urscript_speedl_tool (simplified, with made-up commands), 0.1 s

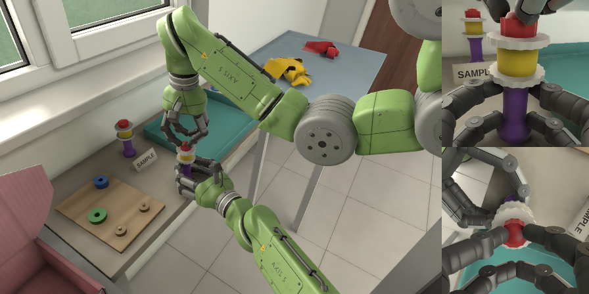R -59 428 533, 0 100 6, -99 -1 16, 12, tips 17 -13 144, 18 14 145, -18 5 141, -18 -5 141. L -57 512 515, -63 12 77, 78 0 63, 17, tips 18 16 146, 18 -16 145, -18 -18 146, -18 18 146. Base. Camera 548, 4 65 76, 100 -6 0

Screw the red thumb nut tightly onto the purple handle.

right: speedl(in_tool([0.006, 0.003, -0.001, -0.01, 0.00, 0.09]), a=5)
right: rq_move(255)
right: set_thumb([0.000, 0.000, 0.000])
right: set_index([0.000, 0.000, 0.000])
right: set_middle([0.000, 0.000, 0.000])
right: set_ring([0.000, 0.000, 0.000])
left: speedl(in_tool([0.000, 0.000, 0.000, 0.00, 0.00, 0.00]), a=5)
left: rq_move(251)
left: set_thumb([0.000, 0.000, 0.000])
left: set_index([0.000, 0.000, 0.000])
left: set_middle([0.000, -0.001, -0.009])
left: set_ring([0.000, 0.000, 0.000])
set_base([0.000, 0.000, 0.00])
